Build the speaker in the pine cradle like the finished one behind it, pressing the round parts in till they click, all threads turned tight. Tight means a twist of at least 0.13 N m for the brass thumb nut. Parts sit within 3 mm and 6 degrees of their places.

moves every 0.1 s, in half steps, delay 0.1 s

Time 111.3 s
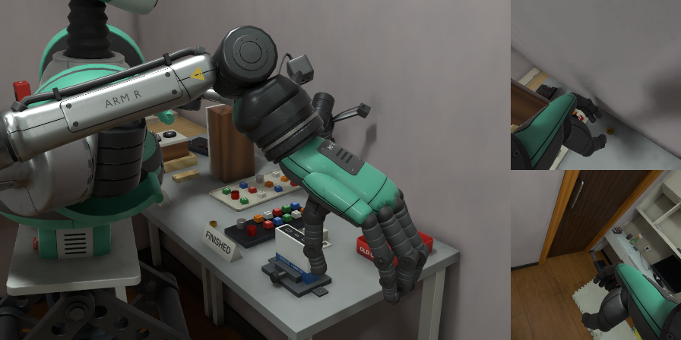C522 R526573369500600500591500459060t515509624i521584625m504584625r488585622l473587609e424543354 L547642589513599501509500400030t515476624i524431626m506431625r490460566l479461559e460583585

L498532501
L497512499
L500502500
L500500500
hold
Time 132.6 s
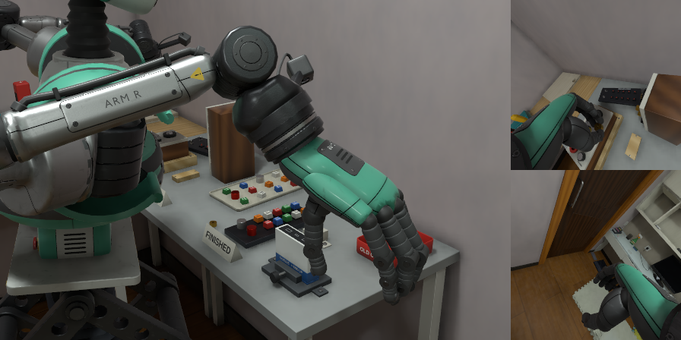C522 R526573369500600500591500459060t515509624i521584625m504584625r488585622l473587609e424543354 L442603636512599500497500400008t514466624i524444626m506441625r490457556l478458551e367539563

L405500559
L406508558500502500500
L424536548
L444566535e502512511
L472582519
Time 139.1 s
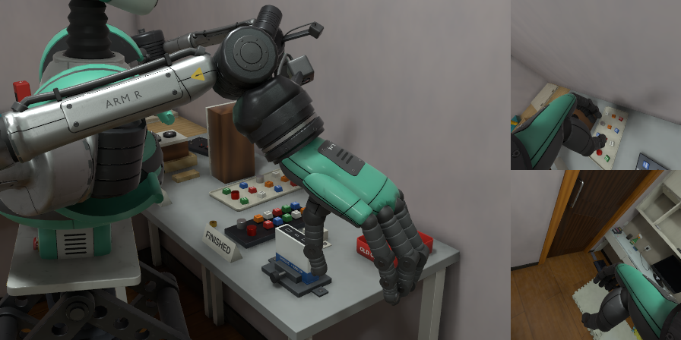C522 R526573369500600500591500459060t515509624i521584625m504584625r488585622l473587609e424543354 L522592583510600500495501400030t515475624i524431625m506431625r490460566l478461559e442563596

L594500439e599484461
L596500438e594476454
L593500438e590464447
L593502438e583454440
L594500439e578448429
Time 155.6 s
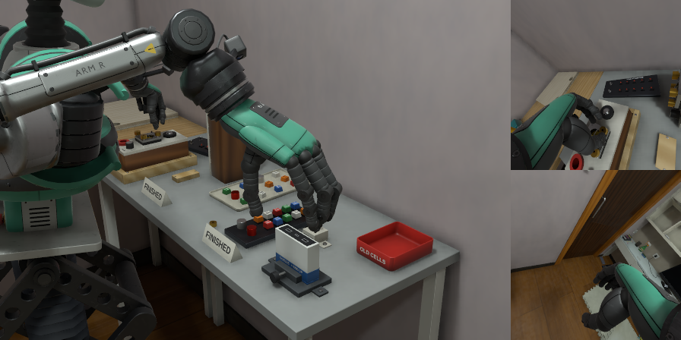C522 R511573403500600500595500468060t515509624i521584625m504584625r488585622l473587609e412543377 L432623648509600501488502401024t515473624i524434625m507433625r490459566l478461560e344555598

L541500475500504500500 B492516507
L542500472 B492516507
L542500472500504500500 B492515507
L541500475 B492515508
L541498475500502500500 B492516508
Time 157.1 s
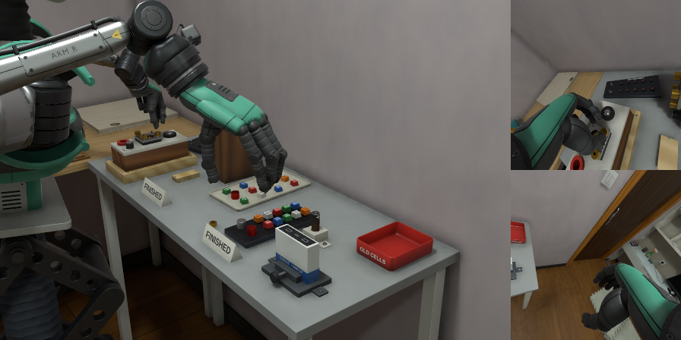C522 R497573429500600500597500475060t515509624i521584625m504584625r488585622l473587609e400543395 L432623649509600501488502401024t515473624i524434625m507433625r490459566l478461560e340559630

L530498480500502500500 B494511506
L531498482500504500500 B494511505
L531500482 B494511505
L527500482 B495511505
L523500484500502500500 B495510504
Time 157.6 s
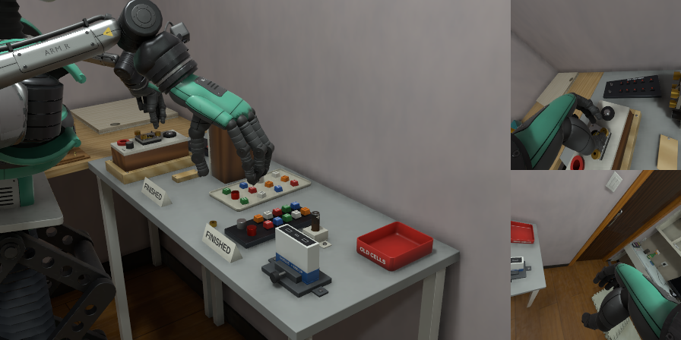C522 R493573435500600500597500477060t515509624i521584625m504584625r488585622l473587609e396543400 L432623649509600501488502401024t515473624i524434625m507433625r490459566l478461560e340560637

L524500486 B496509504
L523500487 B496508504
L520498487 B496508504
L518498488500502500500 B496507503
L515500490 B497506503
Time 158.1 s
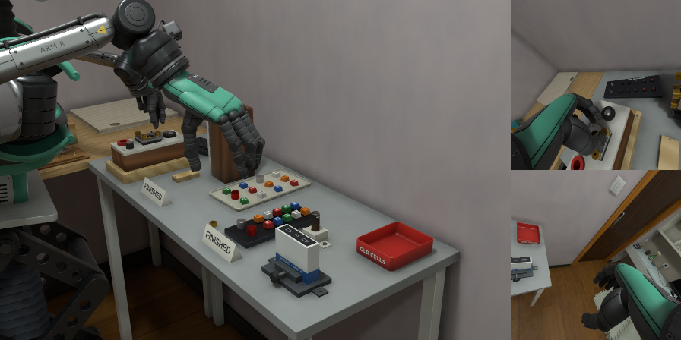C522 R490573440500600500598500479060t515509624i521584625m504584625r488585622l473587609e394543403 L432623649509600501488502401024t515473624i524434625m507433625r490459566l478461560e341561642

L515500490 B497505502
L514500493 B498505502
L513498494500502500500 B498504502
L508498494 B498504502
L507500496
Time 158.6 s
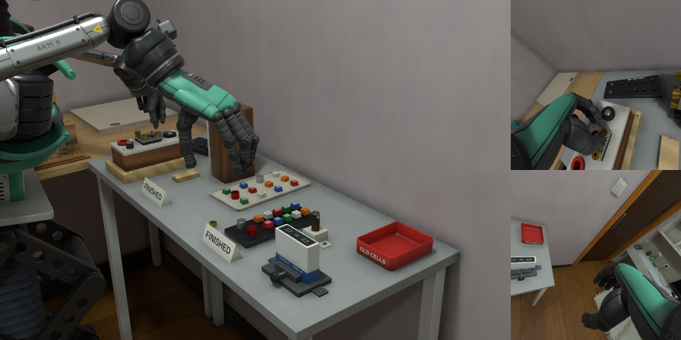C522 R488573443500600500598500479060t515509624i521584625m504584625r488585622l473587609e392543405 L432623649509600501488502401024t515473624i524434625m507433625r490459566l478461560e342562644

B499502501
L503500498
hold
hold
hold
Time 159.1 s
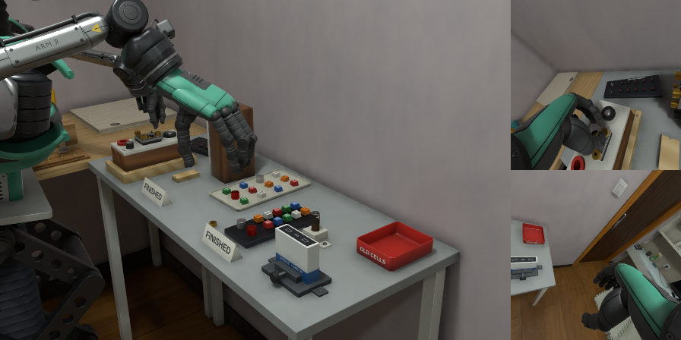C522 R487573443500600500598500480060t515509624i521584625m504584625r488585622l473587609e392543406 L432623649509600501488502401024t515473624i524434625m507433625r490459566l478461560e342562645

L512500475500504500500t500503500i500497500m500497500
L525500447501510502500
L535500423502514503500
L543500409501516502500
L546500404501518502500
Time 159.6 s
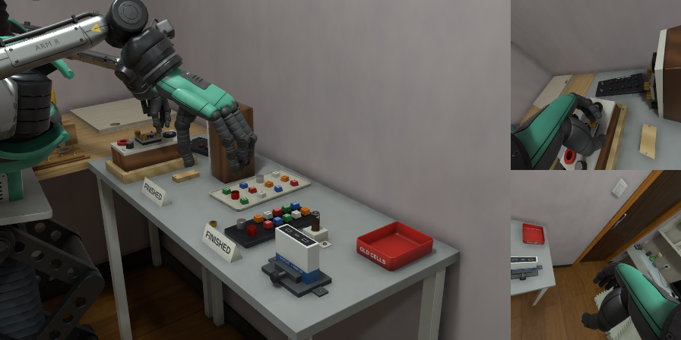C522 R487573443500600500598500480060t515509624i521584625m504584625r488585622l473587609e392543406 L438623637508600501480503402030t515476624i524431625m507431625r490459566l478461560e349564646

L546500404499518503500e589506496
L545500402499518503500
L545500402501518502500
L545502402501518502500
L546500404501518502500
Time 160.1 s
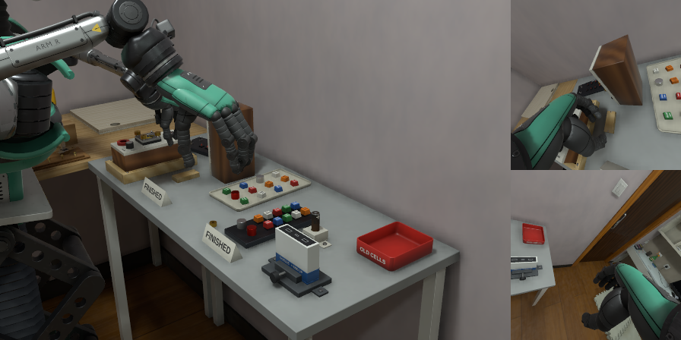C522 R487573443500600500598500480060t515509624i521584625m504584625r488585622l473587609e392543406 L450624610506600501464503407030t515476624i524431625m507430625r490459566l478461560e372567644

L546500404499518503500e591508463
L546500404499518503500e589504457
L546500404499520503500e585506448
L545500402501520502500e579508445
L545500402501518502500e575506440
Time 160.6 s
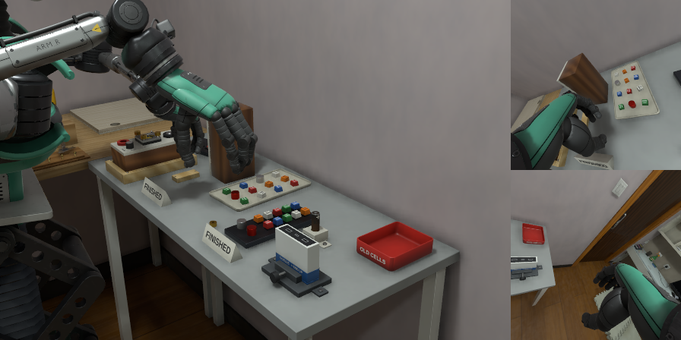C522 R488573443500600500598500480060t515509624i521584625m504584625r488585622l473587609e392543406 L462624584503600500449502414030t515476624i524431625m507430625r490459566l478461560e396570634

L546502404499518503500e571506433
L546502404498518501500e563506432
L544510408498518501500e554506433
L534542429498520501500e535516448
L522572454498522501500e517528467
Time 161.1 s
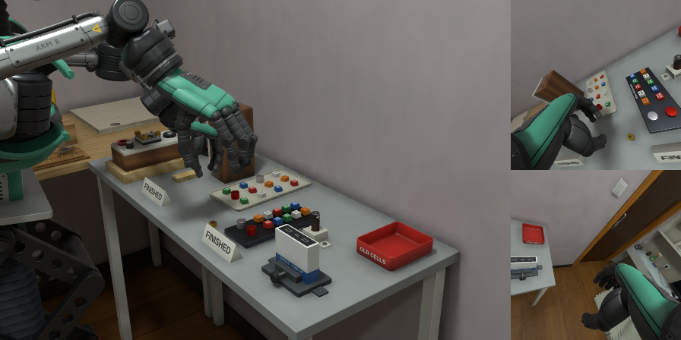C522 R488573443500600500598500480060t515509624i521584625m504584625r488585622l473587609e392543406 L474626558501600500435501424030t515476624i524431625m507430625r490459566l478461560e414571616

L510584479500518500500e502532484
L501578494500512500500
L499564503
L498550504
L498526501
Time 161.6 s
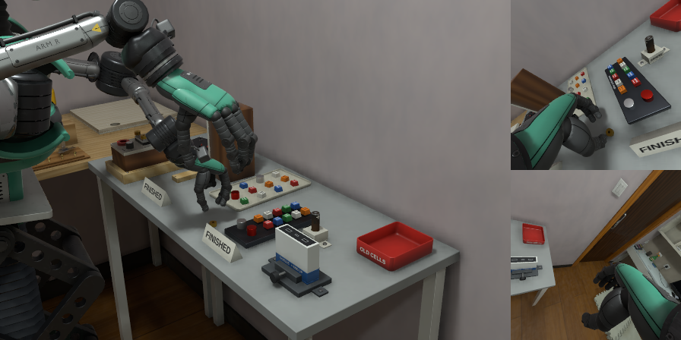C522 R487573443500600500598500480060t515509624i521584625m504584625r488585622l473587609e392543406 L476645554500600500427500432030t515476624i524431625m507430625r490459566l478461560e416579611

L500508500
hold
hold
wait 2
L498516497
L496534493
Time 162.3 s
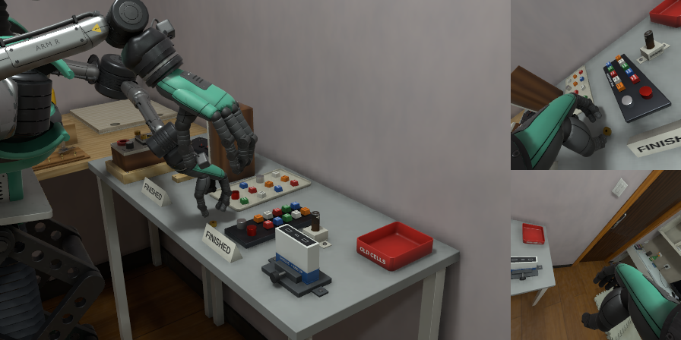C522 R487573443500600500598500480060t515509624i521584625m504584625r488585622l473587609e392543406 L476648554500600500427500432030t515476624i524431625m507430625r490459566l478461560e416581610

L496538493
L498530497t500497500i500502500m500502500e501508494
L498516501500502500500t500495500i500505500m500505500
L498504501
Lt500496500i500505500m500505500
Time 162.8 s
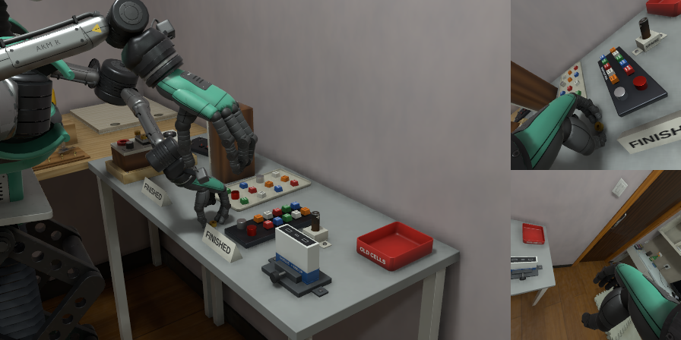C522 R488573443500600500598500480060t515509624i521584625m504584625r488585622l473587609e392543406 L475655553500600500426500432024t515473624i524434625m507433625r490459566l478461560e416584608

Lt500497500i500505500m500505500
Lt500497500i500505500m500505500
Lt500497500i500505500m500505500
L500500500500498500500t500497500i500505500m500505500
Lt499496500i500505500m500505500
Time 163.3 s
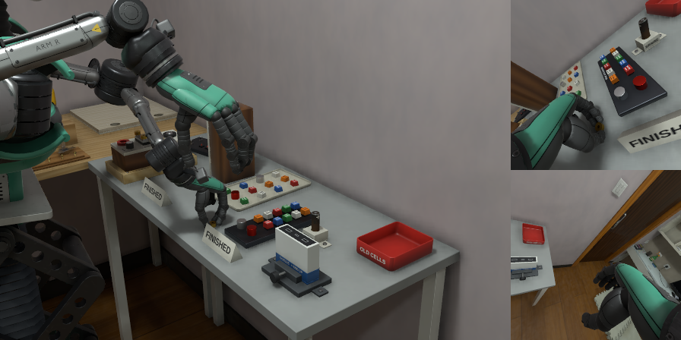C522 R487573443500600500598500480060t515509624i521584625m504584625r488585622l473587609e392543406 L475655553500600500426500432013t516468624i524441625m507441625r490459566l478461560e416584609

Lt499500500i499502500m500501500
Lt500494498i499502499m499502499l500500499
Lt502488496i498504498m499504497r500500497l501500497
L500498500t502484495i499506498m499506497
L500490500t502487496i499506498r500500497
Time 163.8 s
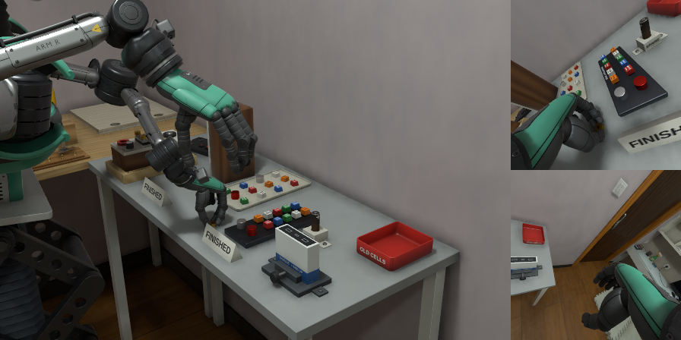C522 R487573443500600500598500480060t515509624i521584625m504584625r488585622l473587609e392543406 L475655553500600500427500432009t515467624i524443625m506442625r490459564l479461558e416584608

L500480500t501487496i499508497m500506497r500500497l501500498
L500466500m500507497l501500498
L500458500r500500497l500500498
L500458500r500500497l500500498
L500464500
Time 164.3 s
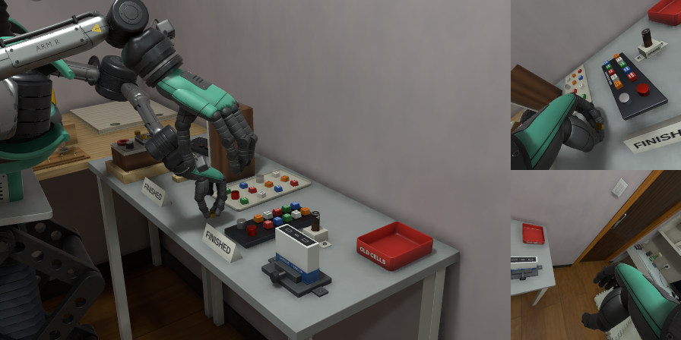C522 R487573443500600500598500480060t515509624i521584625m504584625r488585622l473587609e392543406 L475648553500600500427500432008t515466624i524443625m506443625r490460560l479461555e416581610

L500478500r500499497l500499498
L500492500
hold
Lt502487496r499499499l500499499
L500494500
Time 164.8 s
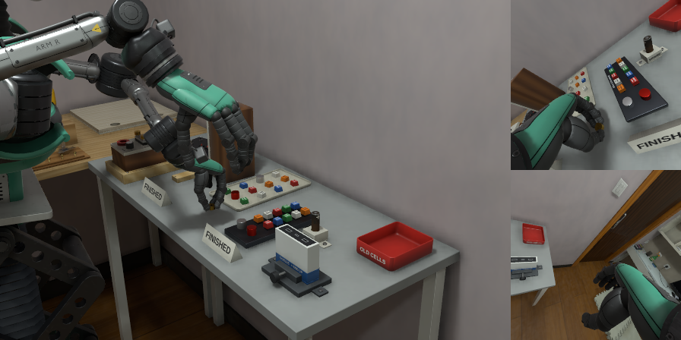C522 R487573443500600500598500480060t515509624i521584625m504584625r488585622l473587609e392543406 L475644553500600500427500432008t515466624i524443625m506443625r490459557l479460552e416580610

L498470501500492500500e506484498
L498442504500480500500m500506498r500499499l500499499e509476496
L492418520500464500500e507474500
L481414539500454500500e504462509
L467432565500448500500e494444531
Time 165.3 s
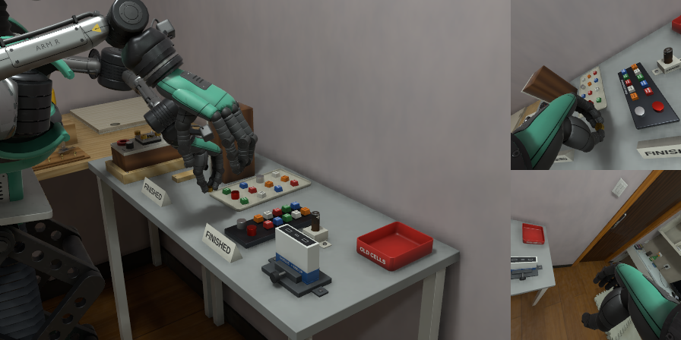C522 R488573443500600500598500480060t515509624i521584625m504584625r488585622l473587609e392543406 L474631556500600500441500419008t515466624i524443625m506443625r490458556l478458551e417576610

L457456587501448502500e483436543
L451480600503450501500e471436551
L451494603503452501500e464434551
L448500602501452502500e457436551
L450498601499452503500e453436546
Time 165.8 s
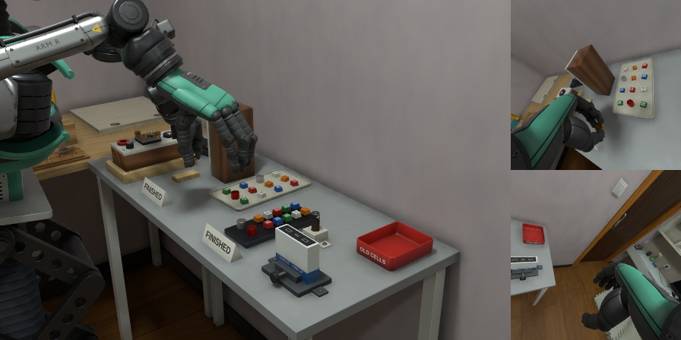C522 R487573443500600500598500480060t515509624i521584625m504584625r488585622l473587609e392543406 L463623579501600501483501402008t515466624i524443625m506443625r490458556l478458551e411560622

L450500601501454502500e450436541
L451500603500454500500e445452539
L449500604500452500500e438480544
L448500602501454502500e435498543
L449500599501454502500e435504539
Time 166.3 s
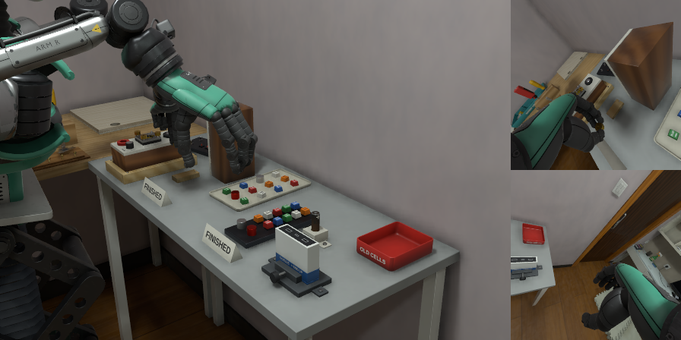C522 R487573443500600500598500480060t515509624i521584625m504584625r488585622l473587609e392543406 L449623607500600501525501403008t515466624i524443625m506443625r490458556l478458551e397547633

L451498600500454500500e436506533
L451502600500454500500e433504530
L451502600503454501500
L453498599503454501500
L450502598500456500500
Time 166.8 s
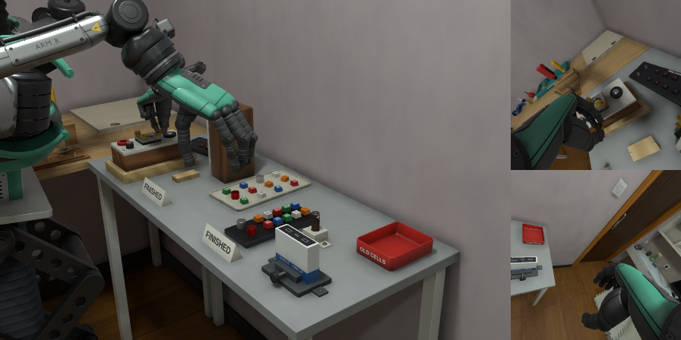C522 R487573443500600500598500480060t515509624i521584625m504584625r488585622l473587609e392543406 L436623634500600502563501422008t515466624i524443625m506443625r490458556l478458551e379548642

L452498597502456499500
L456502589502458499500
L470514566503470501500e479504504
L481522539503482501500
L492516517
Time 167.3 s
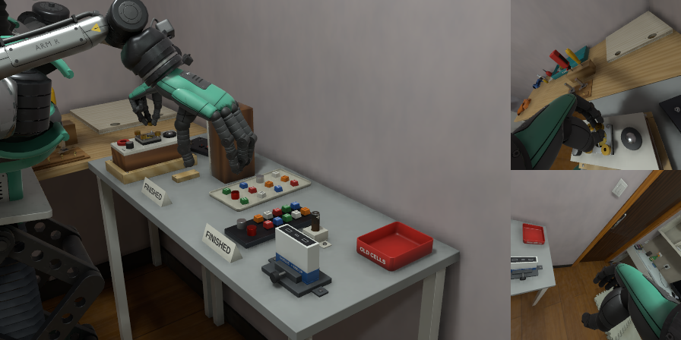C522 R487573444500600500598500480060t515509624i521584625m504584625r488585622l473587609e392543406 L425625656500600502586501448008t515466624i524443625m506443625r490458556l478458551e367551645

L498504504500498500500
L500500500
hold
hold
hold
L503508498499500503500
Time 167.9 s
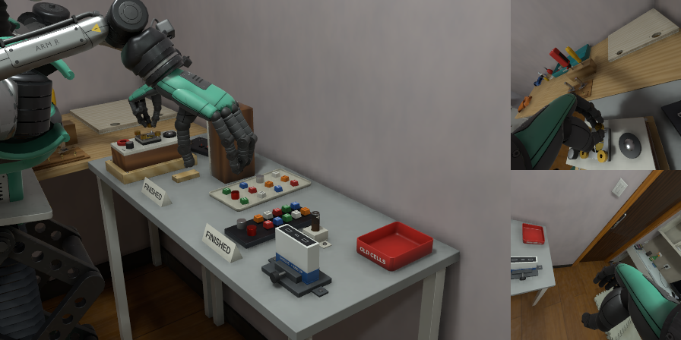C522 R487573443500600500598500480060t515509624i521584625m504584625r488585622l473587609e392543406 L425626657500600502587501450008t515466624i524443625m506443625r490458556l478458551e367552645

L505514497
L505510497
hold
L500500500
hold
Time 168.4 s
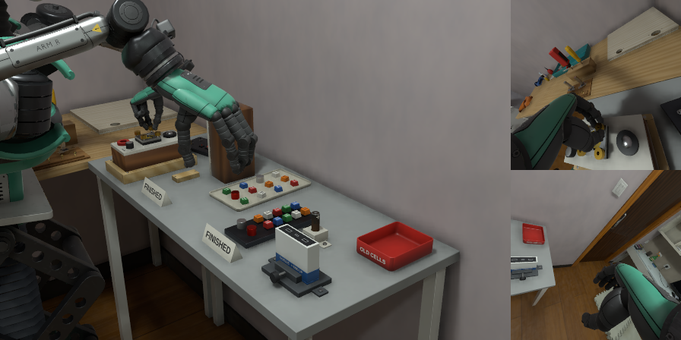C522 R487573443500600500598500480060t515509624i521584625m504584625r488585622l473587609e392543406 L426628657499600502587502450008t515466624i524443625m506443625r490458556l478458551e369553645

Lm500507496r500499500
hold
L500500500
L500504500
L498510501
hold
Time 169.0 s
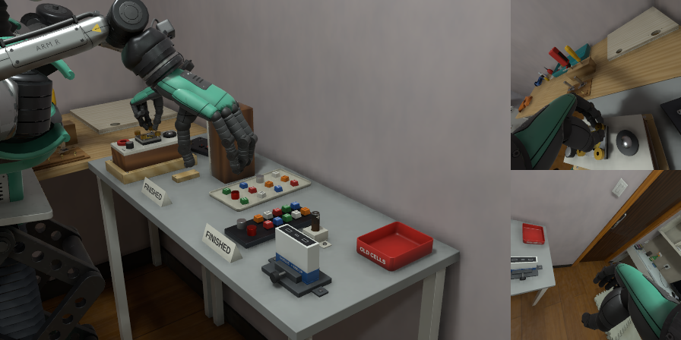C522 R487573443500600500598500480060t515509624i521584625m504584625r488585622l473587609e392543406 L426629657499600502587502450008t515467624i524443625m507443625r490457556l478458551e369553645

hold
hold
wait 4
L498498501497500499500
L498498501496508498500
L498500501496544498500
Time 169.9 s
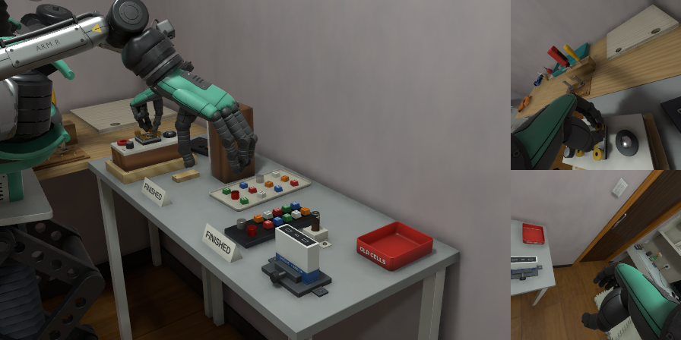C522 R488573443500600500598500480060t515509624i521584625m504584625r488585622l473587609e392543406 L425630657499600501586501450008t515467624i524444625m507443625r490457556l478458551e369553645

L499500503499586498500e444494506
L501500502499606498500
L502500499499610498500
L502500499499610498500
L503500501501610497500
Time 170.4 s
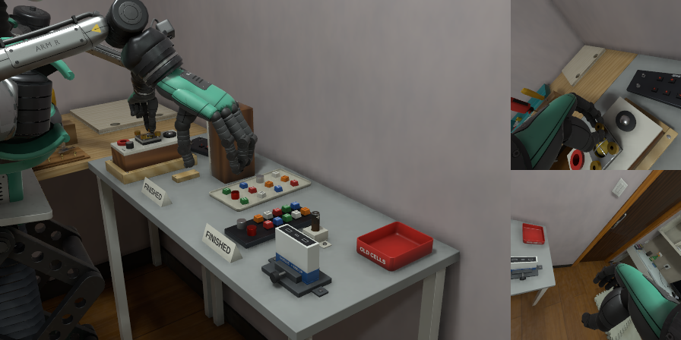C522 R487573443500600500598500480060t515509624i521584625m504584625r488585622l473587609e392543406 L425630657500600499522499402008t516467624i524444625m507443625r490457556l478458551e353554646

L504500499501610497500
L503500498502608499500m499505498
L503500498502606499500
L503500498499602498500
L503500498499594498500e459504482
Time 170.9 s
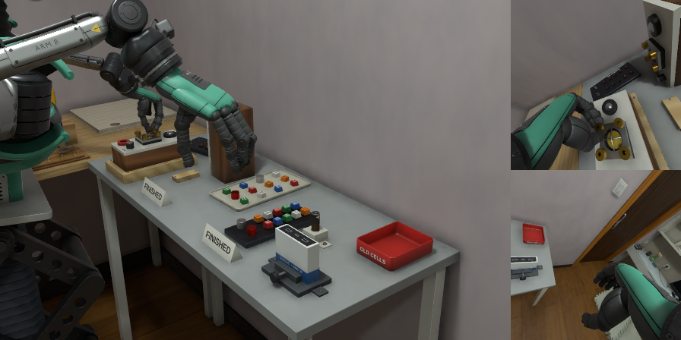C522 R487573443500600500598500480060t515509624i521584625m504584625r488585622l473587609e392543406 L426630657499600500430499428008t515467624i524444625m506443625r490457556l478458551e326561640

L502500499501586497500
L502500499501580497500
L503500498501580497500
L503500498500580500500
L503500498500582500500
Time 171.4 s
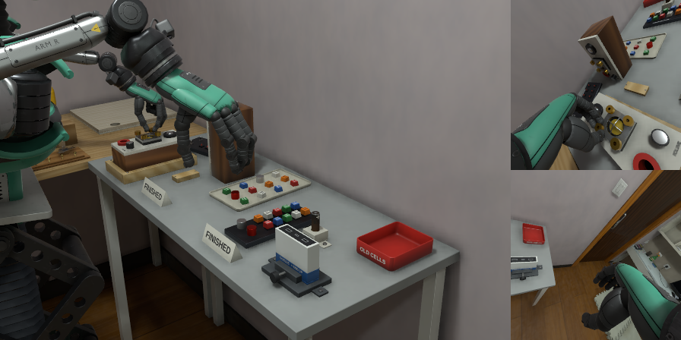C522 R487573443500600500598500480060t515509624i521584625m504584625r488585622l473587609e392543406 L426630658500600500400500497008t515467624i524444625m506444624r490457556l478458551e322561638

L502500496499590498500
L501498497499598498500
L501498497500606500500
L502498499500610500500
L502498499500612500500
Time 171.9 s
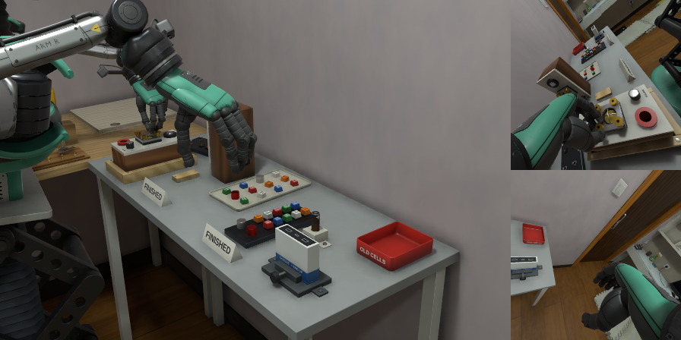C522 R487573443500600500598500480060t515509624i521584625m504584625r488585622l473587609e392543406 L426630657500600501433500574008t516467624i524444625m506444624r490457556l478458551e336559644

L501498497500612500500e610494513
L499500498500612500500t499486495
L500498500501612502500
L500498500502612503500e591494492
L500498500502612503500
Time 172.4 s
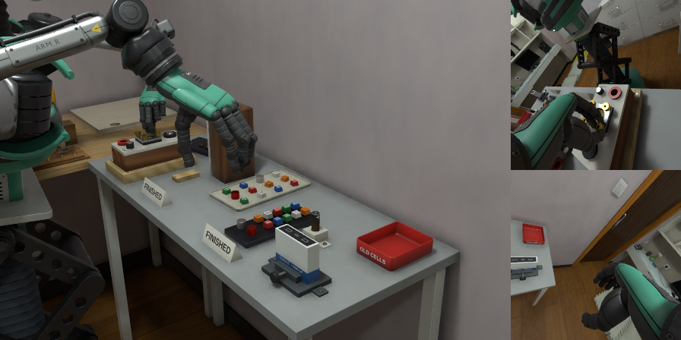C522 R487573443500600500598500480060t515509624i521584625m504584625r488585622l473587609e392543406 L426630657502600500527500596008t517466624i524443625m506444625r490457556l478458551e362558646

L500498500502612503500t498487496e557488488
L498500501502604503500t499491497i498506498m500504498
L498498501502568503500t500497499i499502499m500501499
L500498500501528502500t501500500i500499500m500499500
Lt500501500i500499500
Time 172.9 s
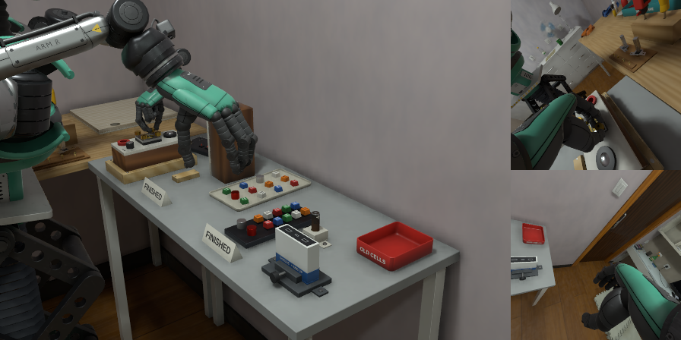C522 R488573443500600500598500480060t515509624i521584625m504584625r488585622l473587609e392543406 L426630657501600500588500547009t516467624i524442625m506443625r490457556l478458551e374556644

Lt500502500i500498500m500498500
Lt500503500i500498500m500498500
L498500501501500502500t500505500i500493500m500493500r500501501l500501501
Lt499504500i500493500m500492500r500500503l500500503
Li499495500r500501505l500501504
Lm501498500r500503505l501502506
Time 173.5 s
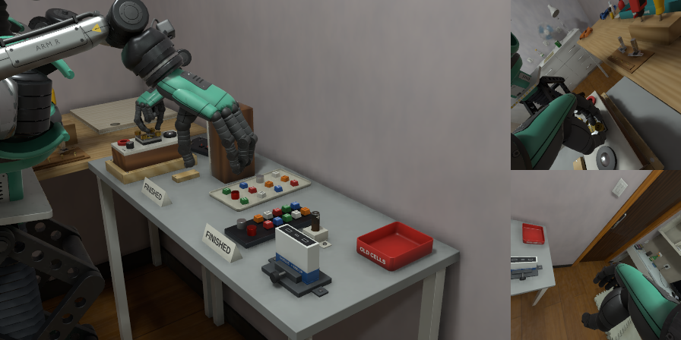C522 R488573443500600500598500480060t515509624i521584625m504584625r488585622l473587609e392543406 L426630657500600500589500547021t516472624i524435625m506436625r490457557l478459552e374556644

Lm501499501r500502505
Lr500501504l500501502
L497500499l500500502
Lr500500502
L498500501r500500502
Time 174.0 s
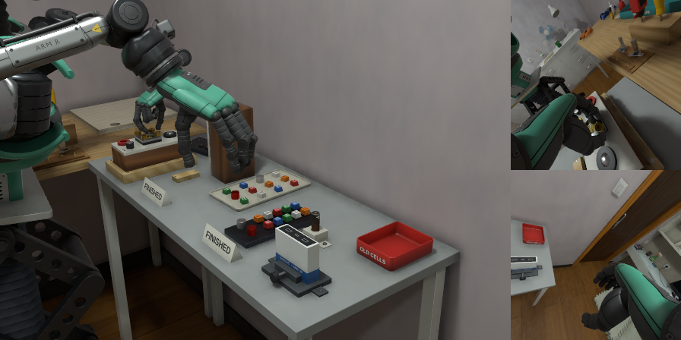C522 R488573443500600500598500480060t515509624i521584625m504584625r488585622l473587609e392543406 L426630657500600500589500547024t516473624i523433625m506434625r490460564l478460558e374556644

L498492501m500498501
L500480500
L500478500500480500500m500499500l501501501e496486501
L500488500500446500500
L501496502500420500500
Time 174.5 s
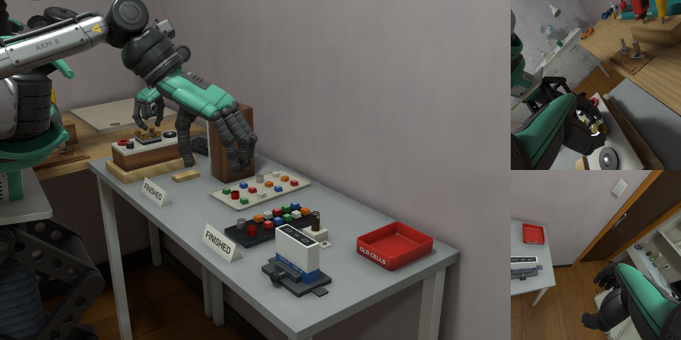C522 R487573443500600500598500480060t515509624i521584625m504584625r488585622l473587609e392543406 L426627657500600500586500551024t516473624i523433625m506433626r490460566l478461559e373554644

L498500501500410500500m500501500
L498498501500410500500
L499498498500410500500e445500508
L499500498500410500500
L499500498499410498500
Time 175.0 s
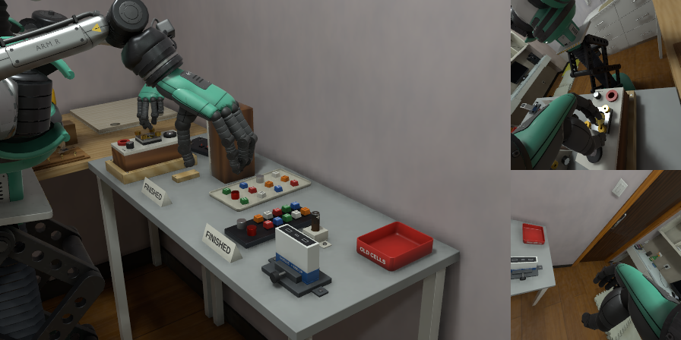C522 R487573444500600500598500480060t515509624i521584625m504584625r488585622l473587609e392543406 L426627657499600501524500597024t516473624i523433625m506434626r490460566l479461560e363556646

L499500498499430498500
L500498500499466498500
hold
L502500499
hold
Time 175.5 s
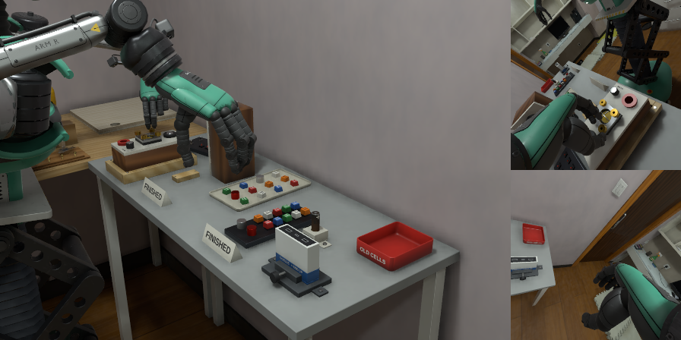C522 R487573443500600500598500480060t515509624i521584625m504584625r488585622l473587609e392543406 L425626657500600500476500597024t516473624i523433625m506434626r490460566l479461560e351557646

hold
L497500499500464500500
L499500498500426500500
L499500498500410500500
L499498498500410500500
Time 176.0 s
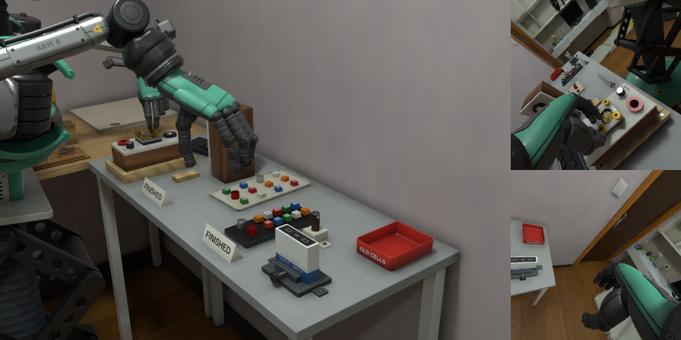C522 R488573444500600500598500480060t515509624i521584625m504584625r488585622l473587609e392543406 L425627657500600500452500588024t516473624i523433625m506434626r490460566l479461560e344558645

L500498500500410500500
L502498499500410500500
L501502497500410500500
L501500497500416500500e453510476
L502498499499446498500
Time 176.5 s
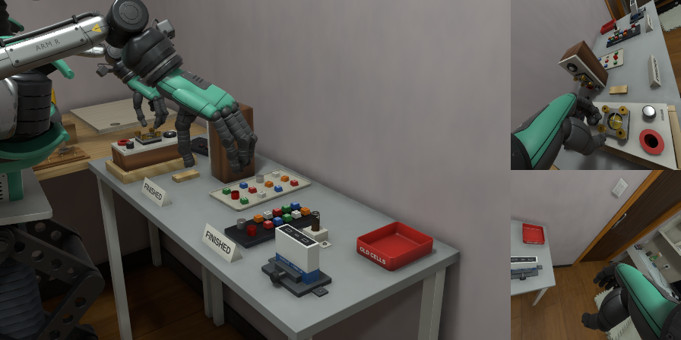C522 R487573443500600500598500480060t515509624i521584625m504584625r488585622l473587609e392543406 L425627657499600500403499524024t516473624i523433625m506434626r490460566l479461560e325560639

L500498500499478498500
hold
hold
L500502500501468502500
L500502500499434503500
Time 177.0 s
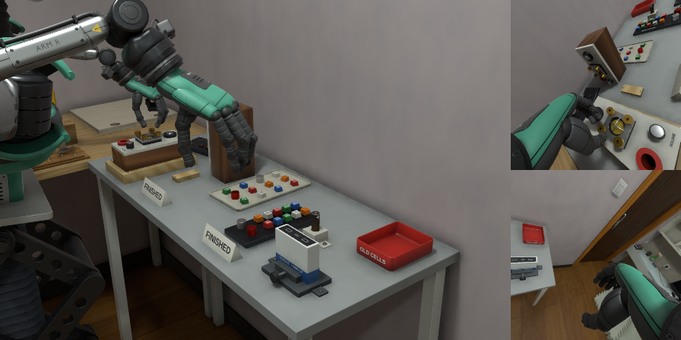C522 R488573443500600500598500480060t515509624i521584625m504584625r488585622l473587609e392544406 L425627657500600500400500499024t516473624i523433625m506434626r490460566l479461560e321561637

L499500498501418502500
L500498500501414502500
L503498501500410500500
L503498501500410500500
L501500502503410501500
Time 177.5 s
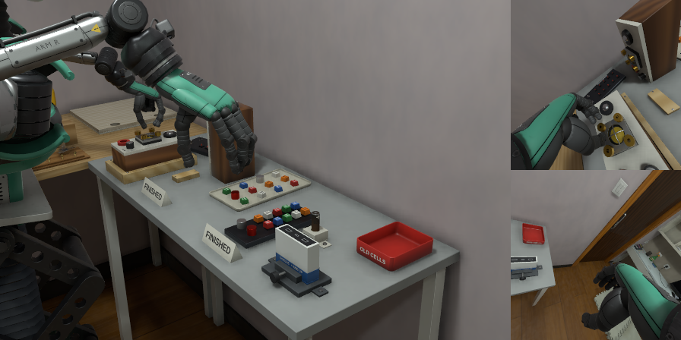C522 R487573443500600500598500480060t515509624i521584625m504584625r488585622l473587609e392543406 L425627657500600499424499435024t516473624i523433625m506434626r490460566l479461560e322561638

L499500503501410502500e576488531
L500500500501434502500
L500498500501470502500
hold
hold
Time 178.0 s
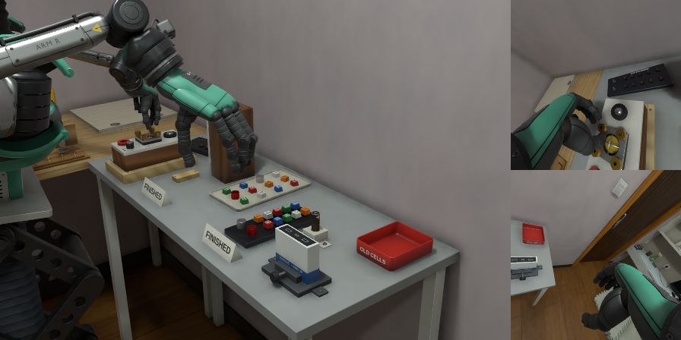C522 R488573443500600500598500480060t515509624i521584625m504584625r488585622l473587609e392542406 L426627657501600500477500403024t516473624i523433625m506434626r490460566l479461560e335559643

L498500501500464500500
L501500502500426500500
L503500501499410503500
L503498501499410503500
L500498500499410503500e580498504
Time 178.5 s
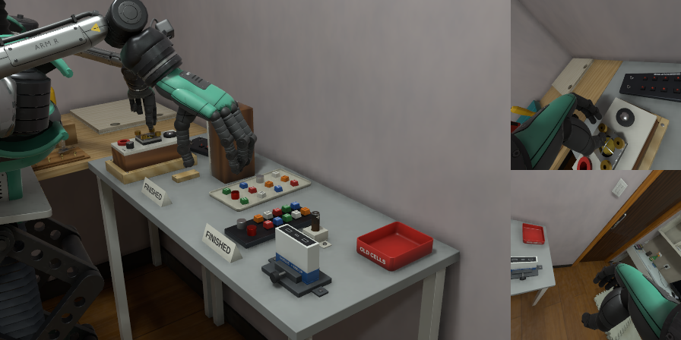C522 R487573443500600500598500480060t515509624i521584625m504584625r488585622l473587609e392543406 L426627657501600500519500402024t516473624i523433625m506434626r490460566l479461560e347559646

L498498501501410502500
L500498500501410502500
L500500500498416501500
L500500500498446501500
L500500500
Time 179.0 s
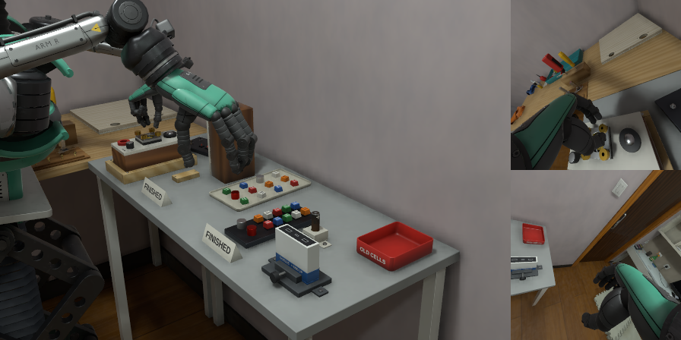C522 R487573443500600500598500480060t515509624i521584625m504584625r488585622l473587609e392542406 L426627657500600500585500447024t516473624i523433625m506434626r490460566l479461560e364560646

hold
hold
hold
hold
L503500501
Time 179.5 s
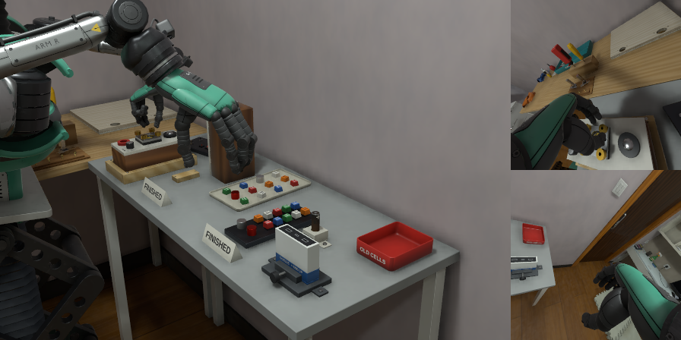C522 R487573443500600500598500480060t515509624i521584625m504584625r488585622l473587609e392542406 L426627657500600500589500454024t516473624i523433625m506434626r490460566l479461560e366561646

hold
hold
hold
L502504499
L504508499
L503514501
